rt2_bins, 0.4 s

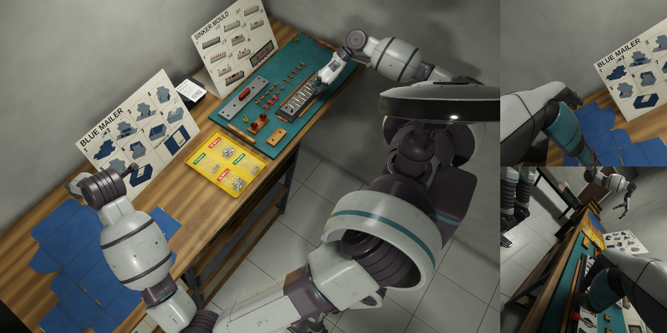R 432 -565 69, 30 2 -95, 22 97 9, 0, tips 21 45 153, 24 71 155, 9 55 79. L 728 371 264, 0 0 -100, -100 0 0, 119, tips 21 13 152, 30 -130 154, 6 -130 154. Base. Camera 91 633 1342, 26 -47 -84, -86 -52 3

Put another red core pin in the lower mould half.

0 128 128 122 128 128 126 255 128 128 128 128 128 128 128 128 128 128 128 128 128 128 128 0 128 128 128 128 128 128 128 128 128 128 128 128
